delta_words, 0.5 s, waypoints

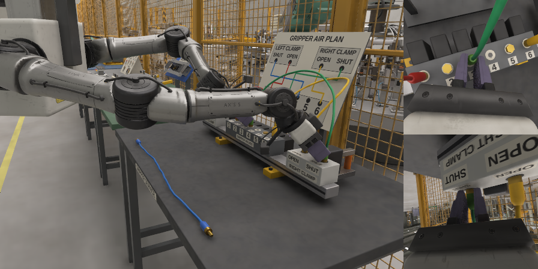R 297 285 729, 68 73 -1, 2 -1 100, 14. L 157 283 1035, 73 69 -2, -2 0 -100, 14. Base. Camera 409, 0 31 95, 100 0 0

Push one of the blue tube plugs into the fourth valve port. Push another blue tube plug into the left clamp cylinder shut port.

R up 2 tipaway 0 open 14 L up 4 tipaway 0 open 14 B500500500
